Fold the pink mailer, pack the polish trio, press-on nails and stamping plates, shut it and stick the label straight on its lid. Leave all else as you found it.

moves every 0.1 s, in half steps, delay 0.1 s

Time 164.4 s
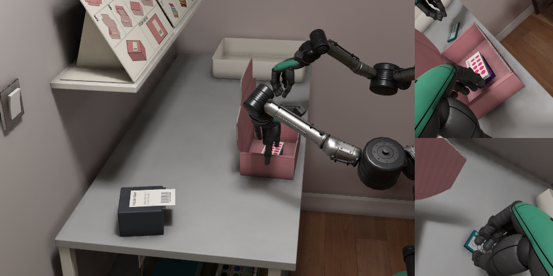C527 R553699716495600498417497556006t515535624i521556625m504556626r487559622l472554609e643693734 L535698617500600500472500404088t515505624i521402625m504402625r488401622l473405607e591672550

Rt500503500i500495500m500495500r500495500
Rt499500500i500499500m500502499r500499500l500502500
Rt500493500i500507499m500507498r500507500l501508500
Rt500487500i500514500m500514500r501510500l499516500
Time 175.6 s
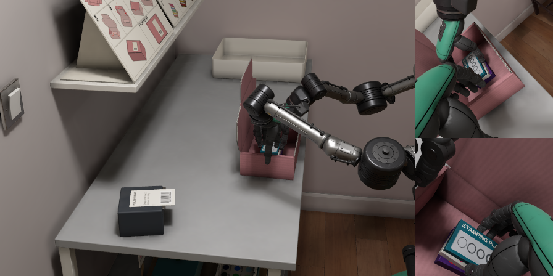C527 R540716658495600501402495521048t518515626i523578628m503578628r488591622l472593608e625699708 L535698617500600500472500404077t515499624i521407626m504407625r488407622l473410609e591671550

Rt500498500i500502500m500502500r500503500l500502499 Lt500498500i500501500m500501500r500505500
Rt500498500i500503500m500503500r500503500l500503499 Lt500493500i500503500m500501500r500504500l500504500
Rt500494500i500505499m500506499r500506500l499507497 Lt500497500i500504500m500503500
Rt499489499i499511497m501508498r500510500l500507497 Lt500496500i500503500m500503500
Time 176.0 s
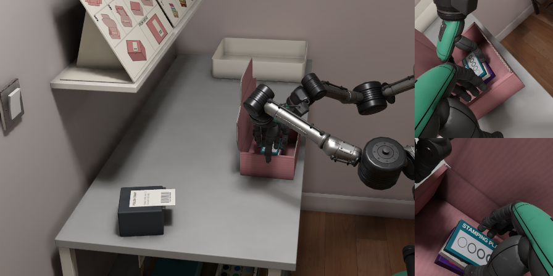C527 R540716658495600501402495521053t518513626i523581628m503581628r488595622l473593608e625699708 L535698617500600500472500404062t515491625i521414626m504413625r488416622l473414609e591671550

Rt498489499i498509498m501508498r500510500l500508496
Rt498494499i498505499m501504499r500505500l499506497 Lt500498500i500501500m500501500
Rt498499499i499500499m500501499r500499500l499503498 Lt500492500i500504500m500502500
Rt499503500i500498500r500497500l499500500 L502500507t500499500i500501500m500501500
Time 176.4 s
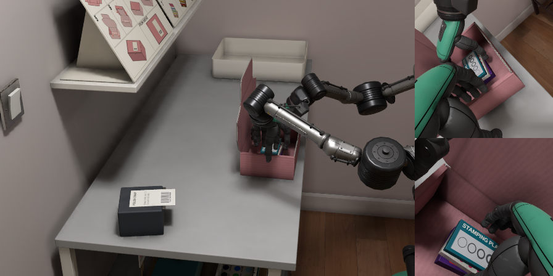C527 R540716658495600501402495521072t516502625i521591626m504589626r488605622l473601604e625699708 L535698617500600500472500404057t515488624i521417626m504416625r488417622l473415609e591671550

Rr500496500l500499501 L504500517t500502500m500501500
R500496500t500502500i500499500r500496500l500499501 L508502543i500499500
R500490500r500496500l500498501 L511504563500498500500
R502470500r500496500l500497501 L509502554
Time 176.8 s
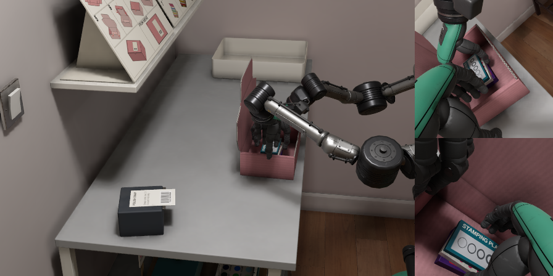C527 R540715658495600501402495521068t515505625i521588625m504589625r488600622l473599605e624699708 L536698624500600500472500404055t515488624i521418626m504417625r488417622l473415609e591672553

R502448500r500496500l500497501 L506500532
R504426499r500495500l500497501 L503500513
R507412498r500495500l499499501 L501500502
R511406499r500495500l499500500
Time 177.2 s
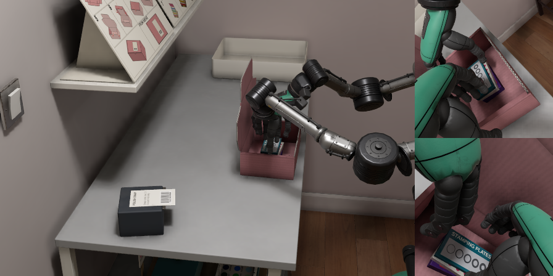C527 R540703658495600501402495521068t515505624i521588625m503589625r488594622l474592608e622696707 L537699630500600500473500404056t515488624i521418626m504417625r488417622l473415609e590672557

R515406499r500496500l499499500
R519406499500500498500e475450494
R519406499
R513406499l500498501e476436496
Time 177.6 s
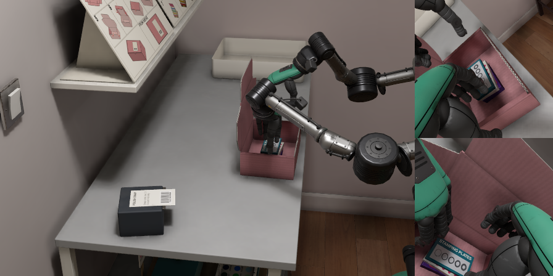C527 R544682657495600501402495521068t515505624i521588625m503589625r488590622l473590608e616686705 L537699630500600500473500404056t515488624i521418626m504417625r488417622l473415609e590672557

R506406500499500498500e479422503
R495406503e484406508
R484406504500498498500l500501500e490396508
R480406505e495394503
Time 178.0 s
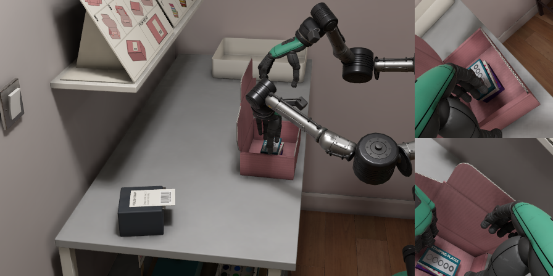C527 R544662658497600501402497521068t515505624i521588625m503589625r488589622l473589609e611670705 L537699630500600500473500404056t515488624i521418626m504417625r488417622l473415609e590672557

R476408504e499406489
R469424507499500498500e502420482
R459448506e505428481
R439486512499500498500e508446483
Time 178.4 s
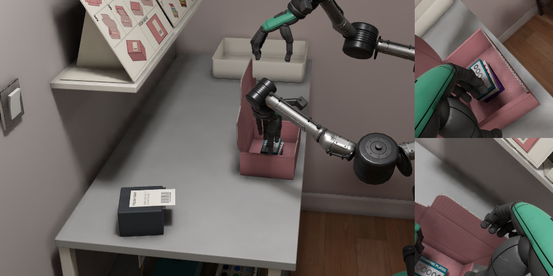C527 R537645659499600501402499521068t515505624i521588625m503589625r488589622l473590609e611649703 L537699630500600500473500404056t515488624i521418626m504417625r488417622l473415609e590672557

R426516515e500464475
R432526516500500500500e497488472
R450524510e492496473
R474514504
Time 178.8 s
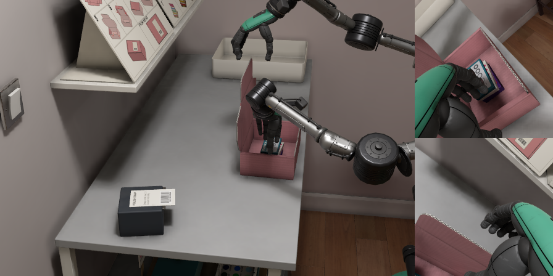C527 R524647663501600500402501521068t515505624i521588625m503589625r488589622l473590609e611640697 L537699630500600500473500404056t515488624i521418626m504417625r488417622l473415609e590672557

R491506502
hold
R502500500500500500500
Rt500503500i500496500m501497500r500497500l500498500 L500502500t500497500i500502500m500503500r500503500l500504500
